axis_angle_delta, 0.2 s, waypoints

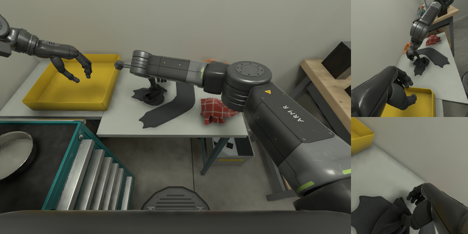R 582 83 40, 4 -8 -100, 98 -21 6, 39, tips 15 20 124, 21 74 125, 4 73 125, -12 74 122, -27 76 109. L 491 339 162, -7 -15 -99, -54 84 -9, 24, tips 15 -27 125, 21 -66 126, 4 -67 126, -12 -67 121, -27 -69 109. Base. Head 0 55. Camera 74 4 527, 56 0 -83, 0 -100 0

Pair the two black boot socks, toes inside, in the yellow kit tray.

right position: -0.1 -0.6 2.5; rotation: 0.46 -0.29 0.84 1.5; gripper: 3.9; thumb: 0.0 -0.1 0.0; index: 0.0 -0.1 0.0; middle: 0.0 0.0 0.0; ring: 0.0 0.0 0.0; little: 0.0 0.0 0.0
left position: 0.0 0.0 0.0; gripper: 2.4; thumb: 0.0 0.0 0.0; index: 0.0 0.1 -0.1; middle: 0.0 0.0 0.0; ring: 0.0 0.1 0.0; little: 0.0 0.0 0.0
base: 0.0 0.0 0.0
